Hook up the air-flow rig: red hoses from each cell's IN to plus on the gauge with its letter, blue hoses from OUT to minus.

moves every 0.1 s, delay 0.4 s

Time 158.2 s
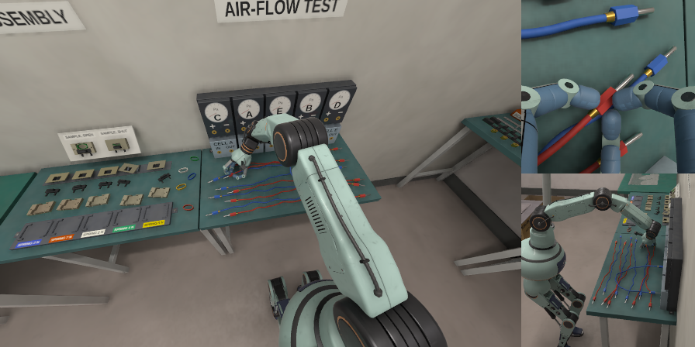C554 R464668379447580471422467554013t500483632i511506633m490509632e522570329 E490554

hold
Rt500504498i497498499
Ri499499501
hold
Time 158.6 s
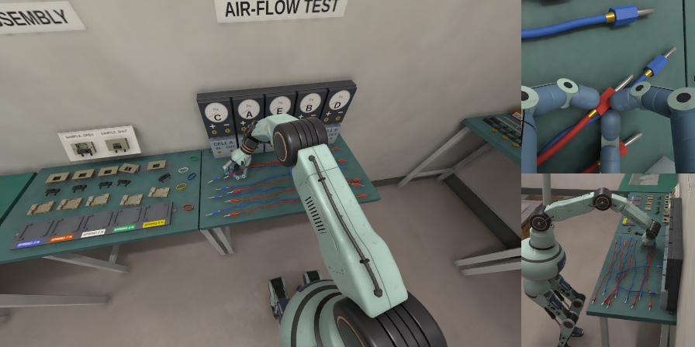C554 R464668379447580472422467553012t500483632i509505632m490509632e522570329 E490554

hold
R500501499
R500497499
R500492500
R500489500t500503498i499500499m500495499
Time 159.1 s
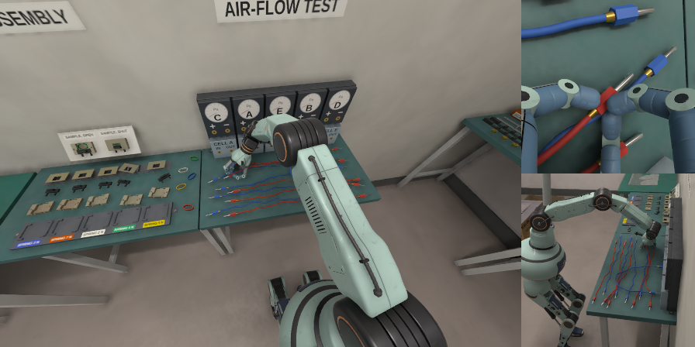C554 R464669379447580471422468554009t500483632i507504630m491509631e522570329 E490554

R500491500m499496500
hold
Rt500502498i501500500m500497499
hold
